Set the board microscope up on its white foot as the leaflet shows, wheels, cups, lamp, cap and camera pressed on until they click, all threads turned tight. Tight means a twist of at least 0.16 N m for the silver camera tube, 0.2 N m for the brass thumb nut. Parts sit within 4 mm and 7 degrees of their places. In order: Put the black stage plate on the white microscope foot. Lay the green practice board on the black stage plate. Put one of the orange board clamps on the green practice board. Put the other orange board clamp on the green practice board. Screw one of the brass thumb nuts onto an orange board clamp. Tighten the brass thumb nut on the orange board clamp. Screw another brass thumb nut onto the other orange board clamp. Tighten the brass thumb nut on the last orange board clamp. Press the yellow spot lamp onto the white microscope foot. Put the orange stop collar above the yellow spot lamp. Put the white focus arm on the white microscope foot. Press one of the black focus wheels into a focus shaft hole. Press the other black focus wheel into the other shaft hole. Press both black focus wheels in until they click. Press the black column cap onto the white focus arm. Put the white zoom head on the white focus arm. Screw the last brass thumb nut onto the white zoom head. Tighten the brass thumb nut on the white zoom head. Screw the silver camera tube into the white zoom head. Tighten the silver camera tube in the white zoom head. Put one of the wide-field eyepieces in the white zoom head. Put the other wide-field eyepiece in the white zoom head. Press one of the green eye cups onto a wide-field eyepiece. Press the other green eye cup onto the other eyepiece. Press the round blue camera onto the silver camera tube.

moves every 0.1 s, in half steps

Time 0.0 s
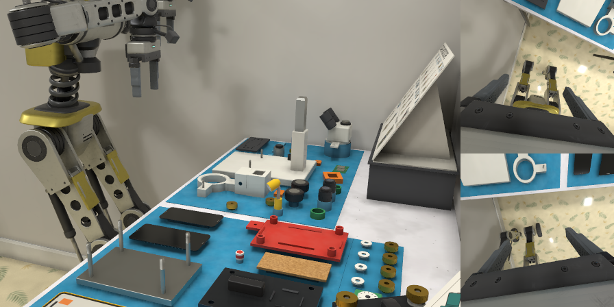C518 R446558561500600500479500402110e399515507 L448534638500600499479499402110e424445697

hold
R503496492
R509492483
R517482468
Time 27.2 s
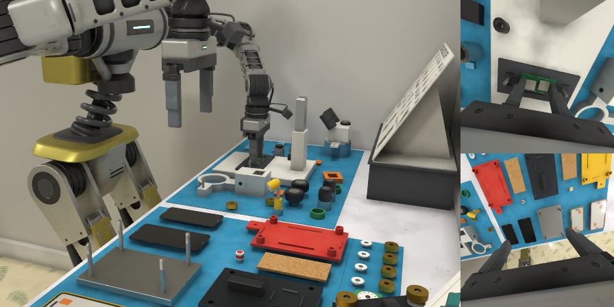C518 R484549448500600500465500406110e420513421 L519612585501600500465501406044e506529650

hold
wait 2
L500498500
L502484502
L505466505500498500475
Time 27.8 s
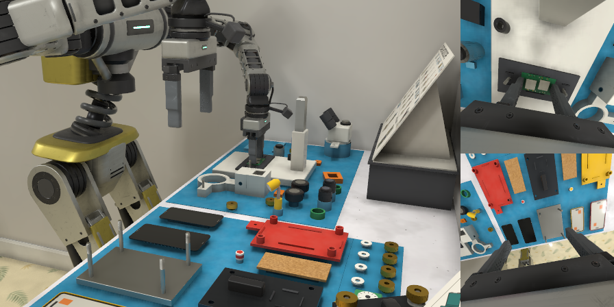C518 R484549448500600500465500406110e420513421 L519611585501600500465501406054e506528650

L522462513498490500500
L541468526500480500500
L556472547500460500500
L561474564500440500500
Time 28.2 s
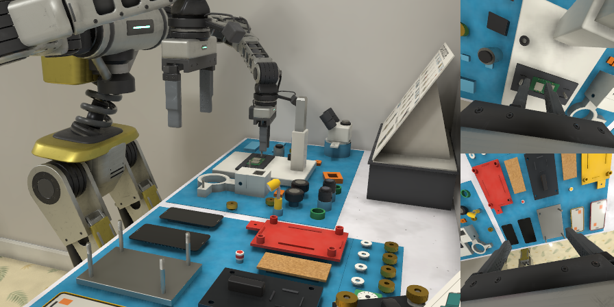C518 R484549448500600500465500406110e420513421 L525604589501600500475500403029e503525654

L566470573500424500500
L570464569500418500500
L581460551500414500500
L591460528500414500500
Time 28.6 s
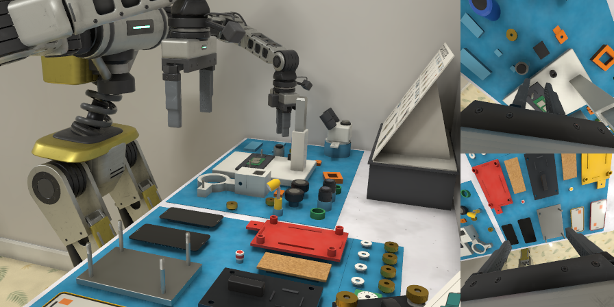C518 R484549448500600500465500406110e420513421 L542596605500600500538500408029e498522658

L595474502502418500500e544494464
L593492486502422500500e554502449
L578520479500428498500e553512445
L557552482500436500500
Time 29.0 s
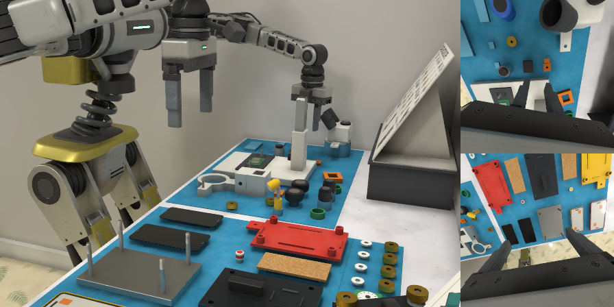C518 R484549448500600500465500406110e420513421 L561594603500600500583500444029e508522649

L538576492500452498500
L523588497500468498500
L510574500500484498500
L504552501
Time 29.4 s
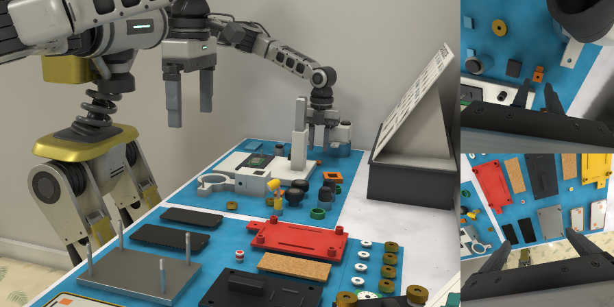C518 R484549448500600500465500406110e419513421 L567608602500600500594500467029e513529642

L500526500
hold
hold
L500500500
hold
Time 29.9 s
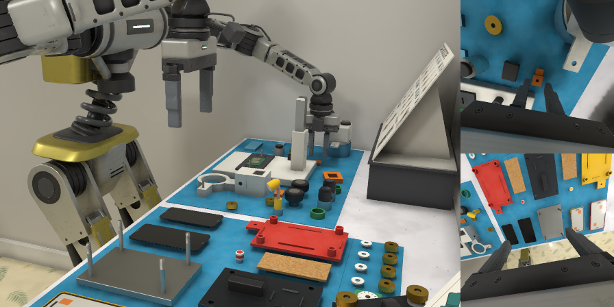C518 R484549448500600500465500406110e419513421 L567613602500600500595500468029e513531641

L500508500
L500518500500500502500
L500524500
L500522500
